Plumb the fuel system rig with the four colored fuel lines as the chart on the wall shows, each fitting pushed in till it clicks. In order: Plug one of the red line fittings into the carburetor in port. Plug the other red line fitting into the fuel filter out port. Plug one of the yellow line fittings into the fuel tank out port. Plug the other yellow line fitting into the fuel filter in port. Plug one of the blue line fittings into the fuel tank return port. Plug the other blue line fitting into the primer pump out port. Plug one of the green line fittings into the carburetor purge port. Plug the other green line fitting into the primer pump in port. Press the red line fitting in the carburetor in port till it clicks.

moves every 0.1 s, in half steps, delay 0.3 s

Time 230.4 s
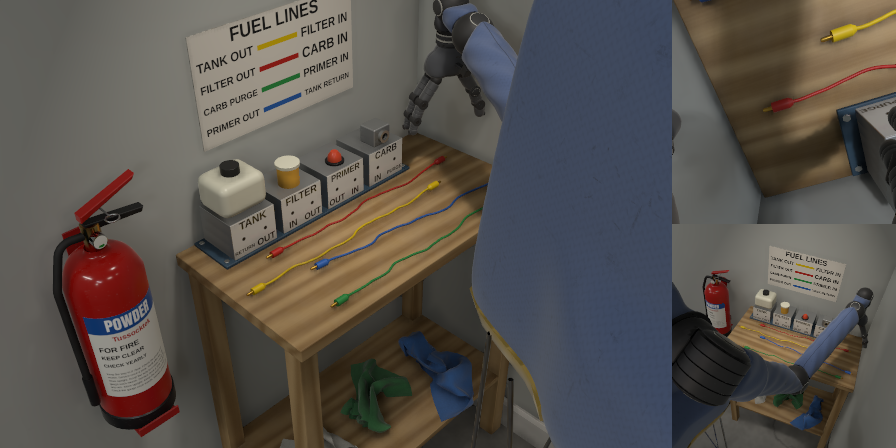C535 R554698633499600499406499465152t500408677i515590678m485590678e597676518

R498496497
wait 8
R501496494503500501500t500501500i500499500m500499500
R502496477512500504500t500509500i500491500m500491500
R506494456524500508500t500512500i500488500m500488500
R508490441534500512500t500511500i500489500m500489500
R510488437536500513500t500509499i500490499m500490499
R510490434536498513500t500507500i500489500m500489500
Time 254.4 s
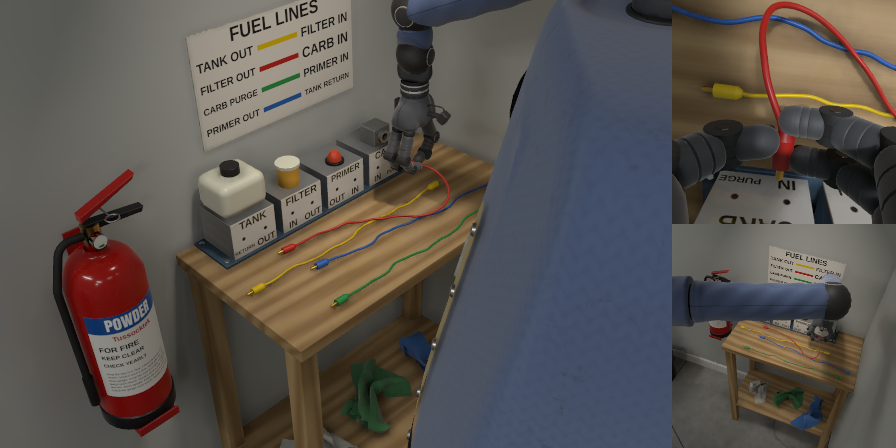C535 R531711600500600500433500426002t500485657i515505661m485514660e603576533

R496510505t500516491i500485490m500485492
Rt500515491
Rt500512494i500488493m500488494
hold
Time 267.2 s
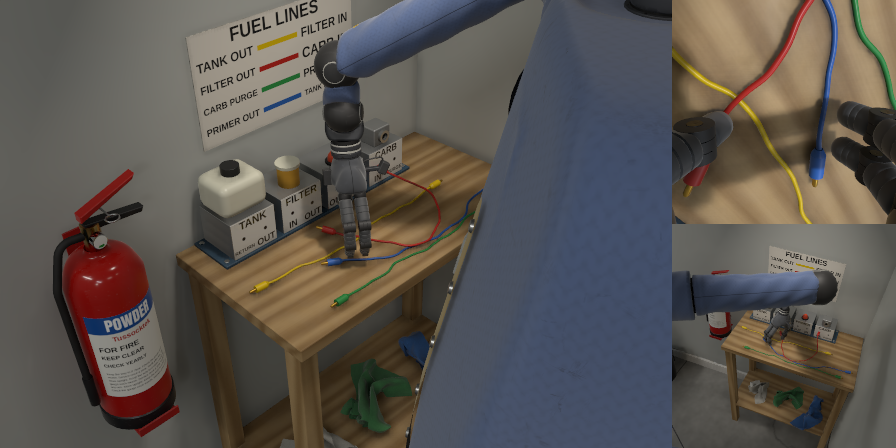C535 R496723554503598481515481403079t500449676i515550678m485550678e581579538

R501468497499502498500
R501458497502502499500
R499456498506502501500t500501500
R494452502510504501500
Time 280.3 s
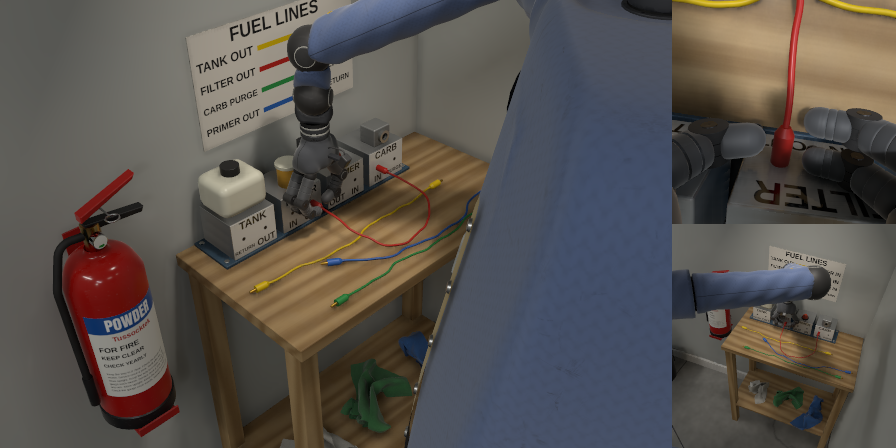C535 R479718577498600502433500426025t500476659i515523660m485524660e571581540

R507450477499466498500
R496458460499460498500
R482470445499454498500
R468486435499450498500
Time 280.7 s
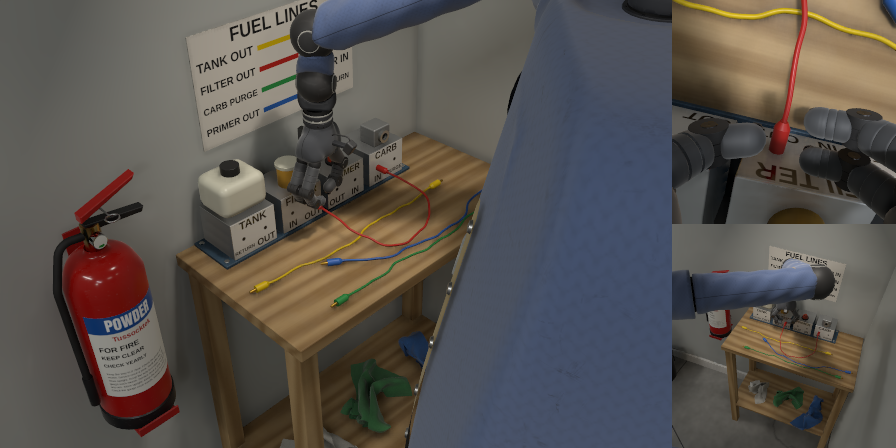C535 R481710574498600502442501418024t500476659i515523660m485522660e575578539

R458496430499446498500
R457500428499446498500
R455500425499444498500e454498506
R457500425499444498500
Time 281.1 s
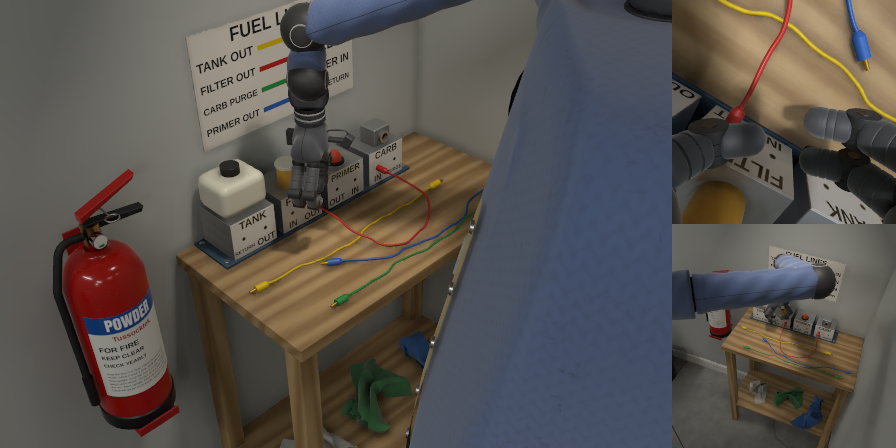C535 R476705563498600502474501404024t500476659i515523660m485522660e576577539

R456498426497444499500
R457502425497444499500
R456500426499444498500
R458500430499446498500
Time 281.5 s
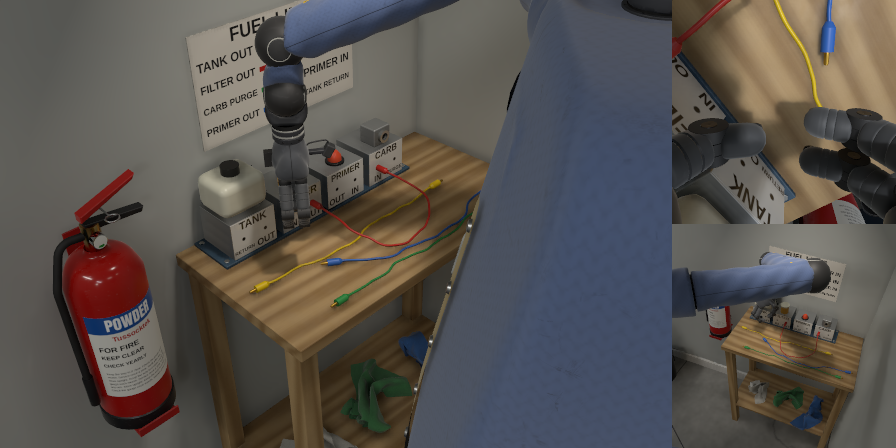C535 R468706550499600501509501400024t500476659i515523660m485522660e568576540

R459500431499448498500e446496501
R468500442500458500500e455496500
R474496455500468500500
R486496474498482501500
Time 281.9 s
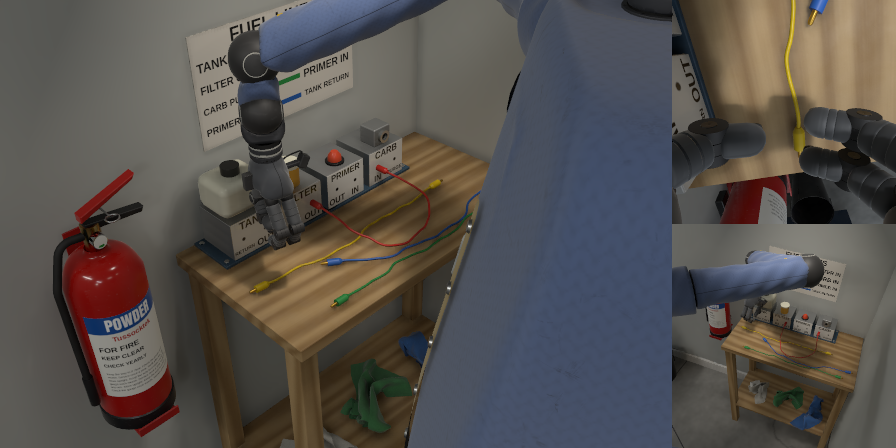C535 R458707533500600500552500415024t500476659i515523660m485522660e558577541

hold
hold
R502496499500500500500
R501500497
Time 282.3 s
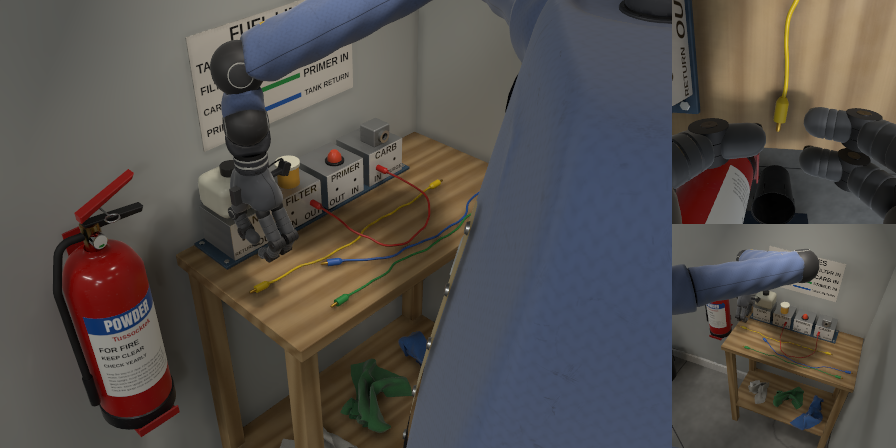C535 R453707525500600500568500426024t500476659i515523660m485522660e551576540

R500516496
R498534497
R496554498
R498564497
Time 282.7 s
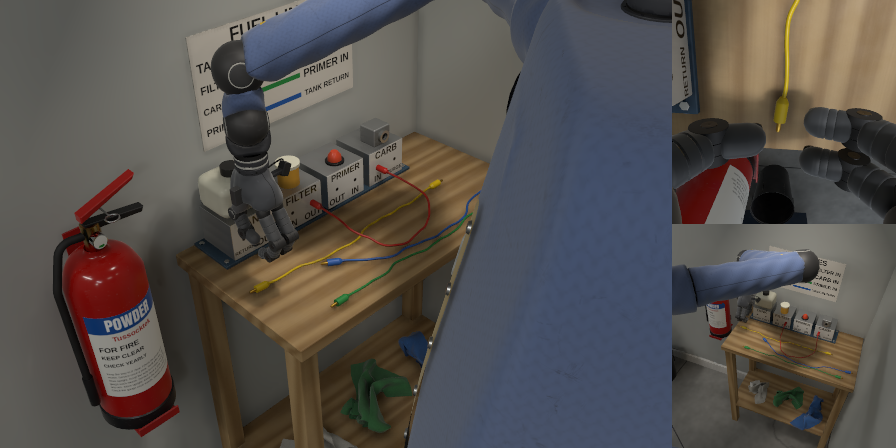C535 R453708525500600500568500427024t500476659i515523660m485522660e551577540

R498560497
R500548496
R502540496
R502534496
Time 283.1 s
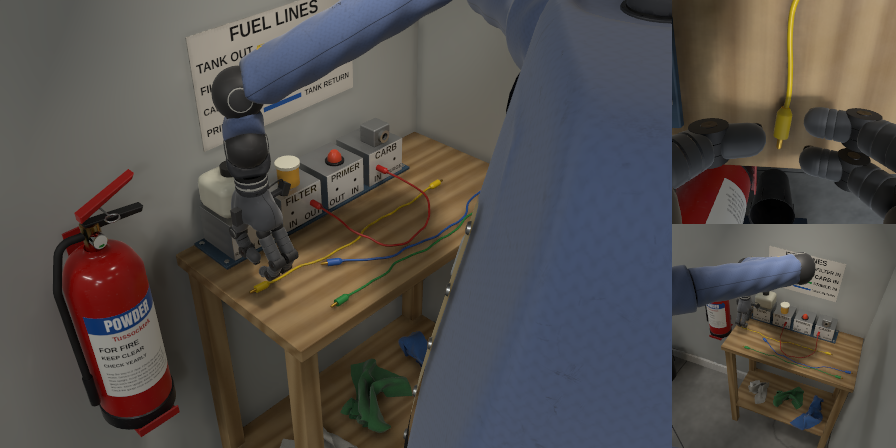C535 R452718525501600500568499427024t500476659i515523660m485522660e547581540

R501526497
R501518497e492506498
hold
hold
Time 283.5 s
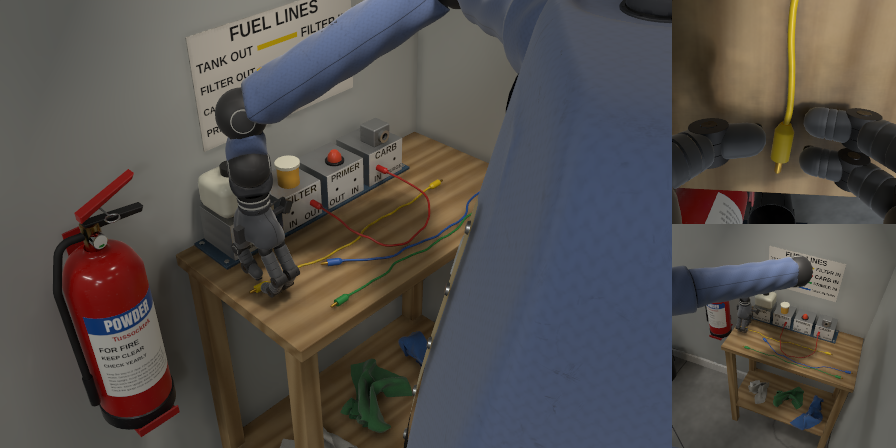C535 R452729525501600500568499427024t500476659i515523660m485522660e544586539

hold
hold
hold
R501498497
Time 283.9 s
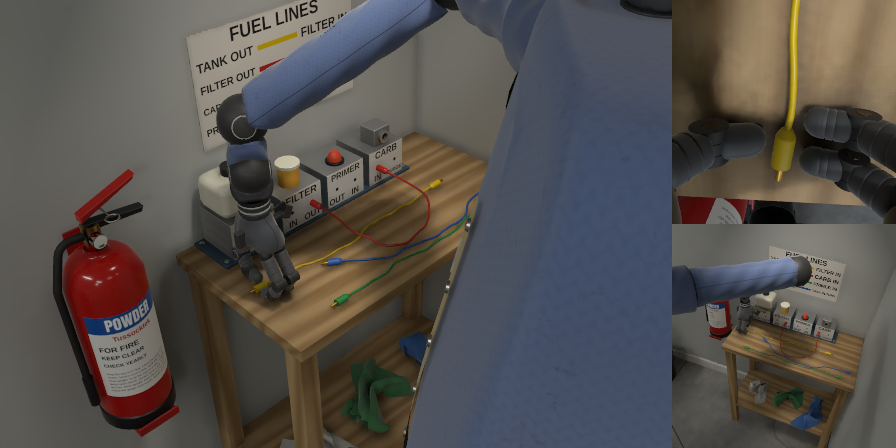C535 R452731525500600500568500427024t500476659i515523660m485522660e543586539

hold
R502498499
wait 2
R501500497500502500500
hold
Rt500504500i500495500m500495500
hold
R500500496i500495500
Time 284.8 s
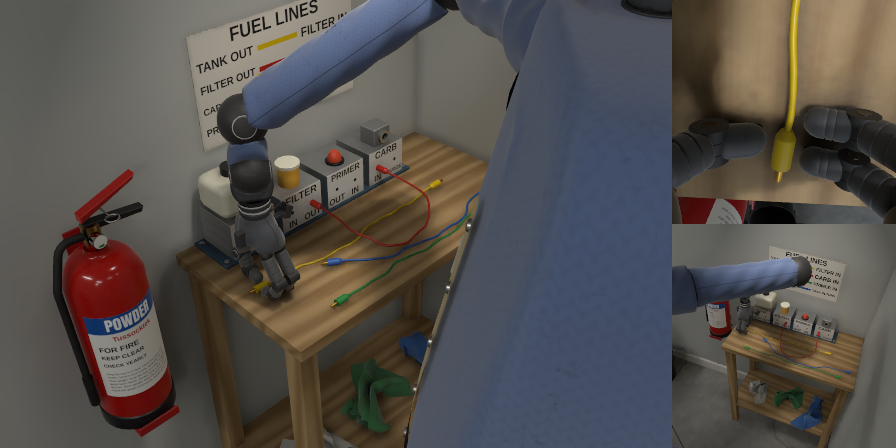C535 R452731525500600500568500426024t500476659i515523660m485522660e543586539

Rt500503500i500495500m500495500
Rt500503500i500495500m500495500
Ri500495500
Rt500503500i500495500m500496500
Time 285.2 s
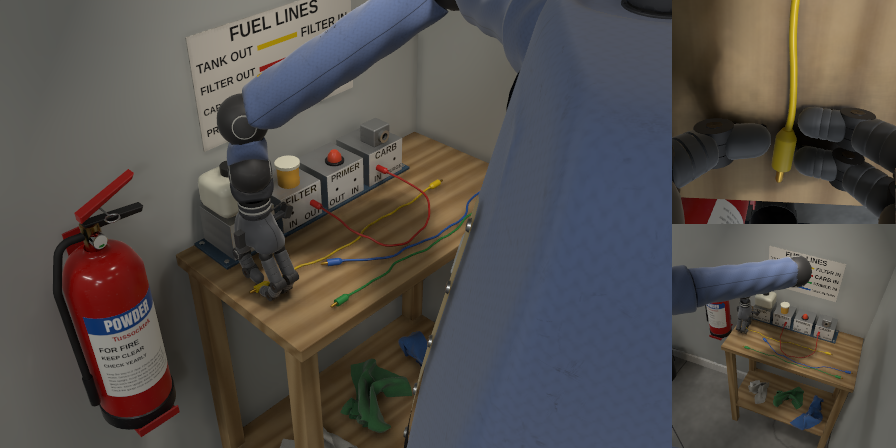C535 R452731525500600500567500426016t500480658i515518660m485518660e543586539

Rt500499500i500495500m500501500
Ri500495500
Ri500495500
Ri500495500
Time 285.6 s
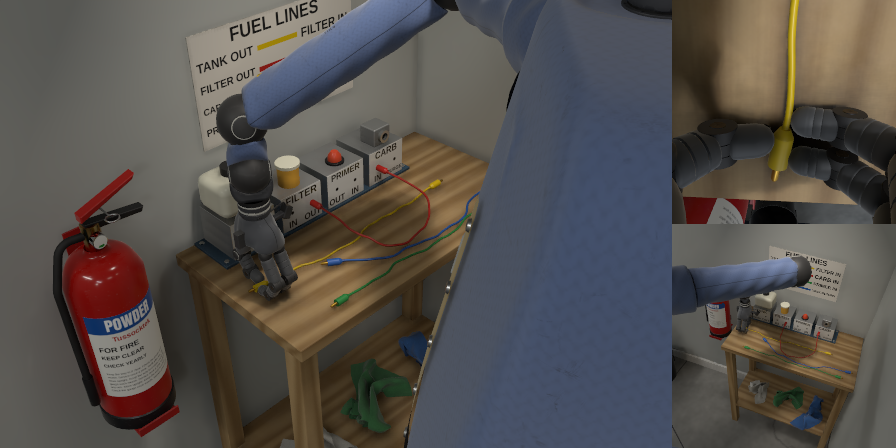C535 R452731525500600500567500426010t500482658i515514660m485514660e543586539

Ri500495500
Ri500495500
Ri500495499
Ri500494499
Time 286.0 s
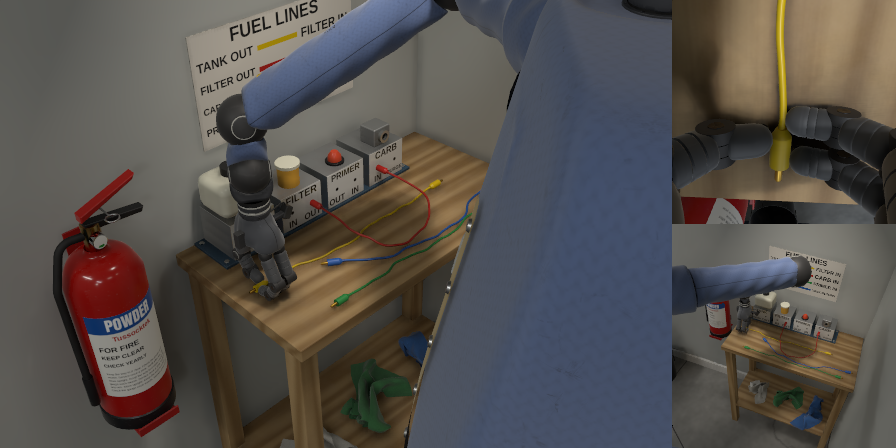C535 R452731525500600500567500426010t500480658i515510660m485515660e543586539

Rt500506498i500496498m500497499
Rt500513494i500492495m500491496
Rt500519490i500487491m500486493
Rt500518490i500486491m500486493
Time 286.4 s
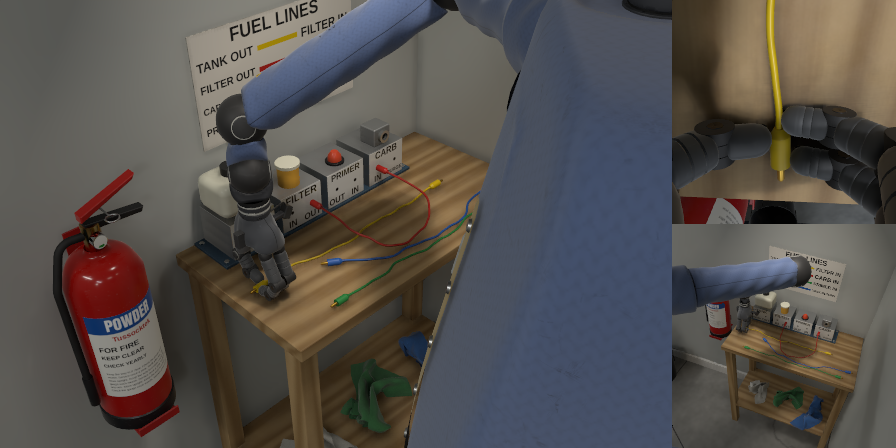C535 R452731525500600500567500426009t500480658i515507660m485516660e543586539

hold
Ri500485492m500486493
hold
hold
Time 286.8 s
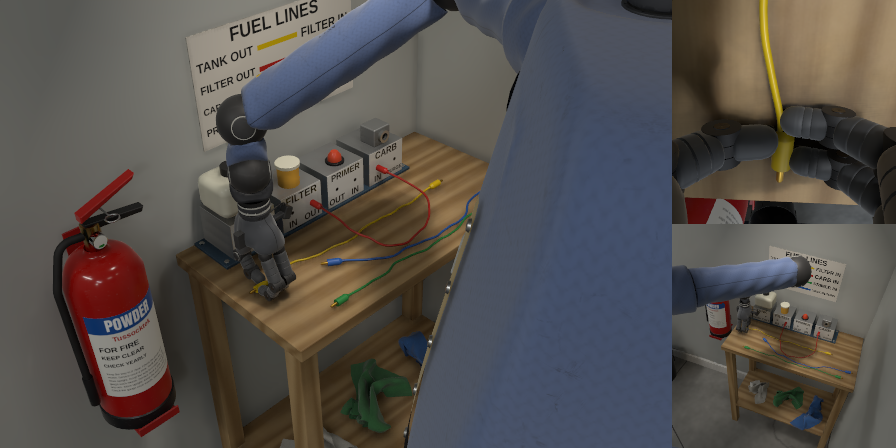C535 R452731525500600500567500426003t500485657i515507660m485514659e543586539

hold
hold
R501486497
R501472497500502500500
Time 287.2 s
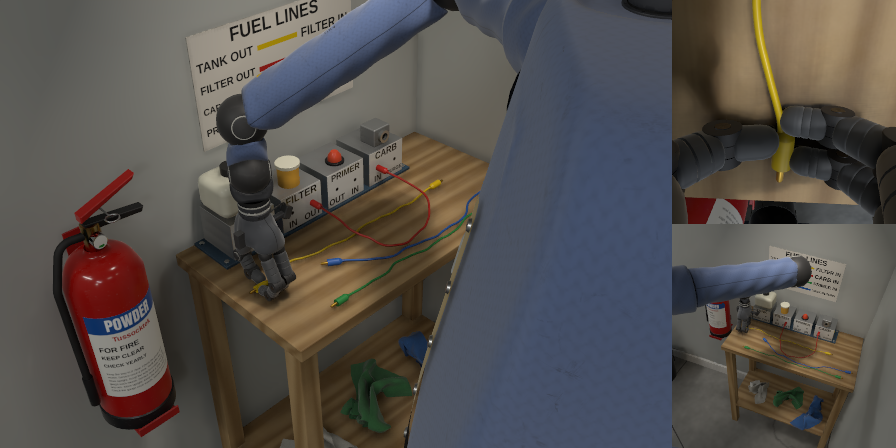C535 R452731525500600500567500426003t500485657i515506660m485515660e543586539

R501462497500512500500t500514492m500486493
R499458498500524500500t500511495i500489494m500489495
R499456498502538499500t500512494i500489493m500488494
R501454497502548499500t500514493i500487492m500487494
